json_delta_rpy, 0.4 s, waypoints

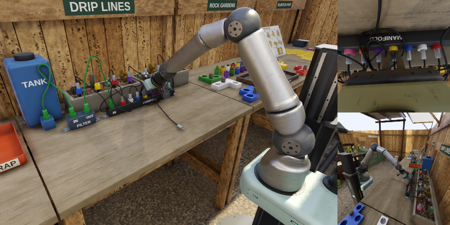R 129 -672 70, 4 -73 -68, 100 5 0, 12. Camera 695 148 495, -58 -66 -48, -75 66 2

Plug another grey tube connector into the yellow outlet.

{"arm": {"position": {"x": 0.2, "y": -0.9, "z": 2.9}, "rotation": {"roll": -0.5, "pitch": 0.4, "yaw": 0.0}, "grip": 0.25}}
